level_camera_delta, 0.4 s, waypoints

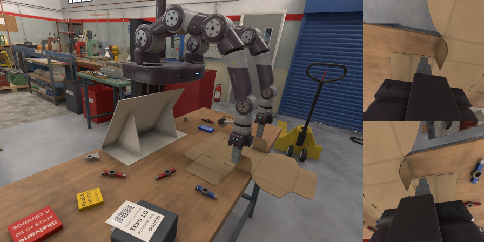R 240 394 643, 0 100 1, -60 1 -80, 0. L 429 394 893, 1 100 -1, -61 -1 -79, 0. Base. Camera 463, 3 36 93, 100 -7 0

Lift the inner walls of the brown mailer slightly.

R355488451500500501501 L510488654501500500501 B500500500
